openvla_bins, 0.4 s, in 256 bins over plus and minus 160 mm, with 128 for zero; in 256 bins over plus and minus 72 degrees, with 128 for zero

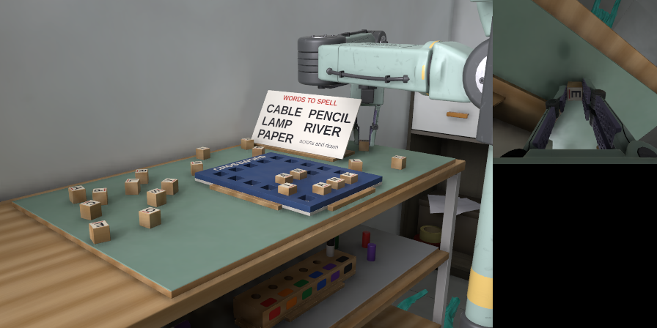R 317 -70 1341, 1 96 26, 98 5 -19, 26. Base. Camera 335, -1 -96 -27

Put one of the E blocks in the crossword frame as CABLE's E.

130 123 125 128 128 128 34 128 128 128
